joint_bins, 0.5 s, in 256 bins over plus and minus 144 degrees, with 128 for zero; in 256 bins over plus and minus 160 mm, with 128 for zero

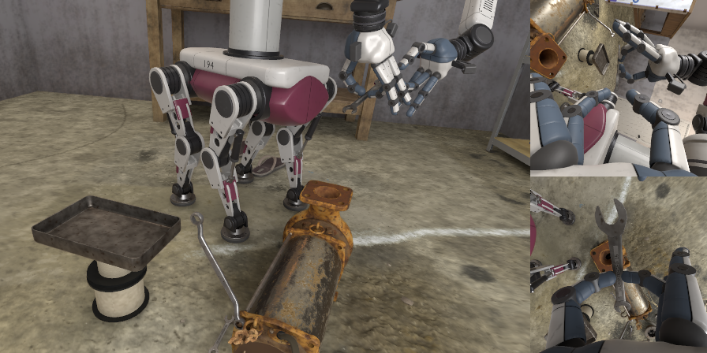R joints 123 41 50 121 61 37 -90, 500 -111 529, -1 34 -94, 100 1 -1, 7, tips 0 -13 129, 23 84 143, 0 11 131, -23 78 145. L joints 115 31 47 90 13 -43 44, 523 8 576, -31 -89 -32, 0 -34 94, 22, tips 0 20 145, 23 -101 131, 0 -19 147, -23 -101 131. Torso joints 10. Camera 851 -817 660, -61 68 -41, 72 69 7

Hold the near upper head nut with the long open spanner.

128 128 128 128 127 128 129 0 128 128 128 128 128 128 128 128 128 128 128 128 126 126 129 127 129 129 128 45 128 128 128 128 128 128 128 128 128 128 128 128 128
